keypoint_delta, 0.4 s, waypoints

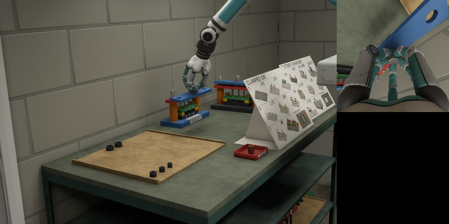R 91 334 1836, -29 91 29, -65 -41 64, 19, tips 0 -19 146, 16 -6 146, 11 13 146, -10 13 146, -16 -6 146. Base. Camera 544, -1 23 97, 100 4 0

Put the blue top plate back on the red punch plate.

R483457643494495506512507488t500524485i469511476m479474475r521475476l532512474
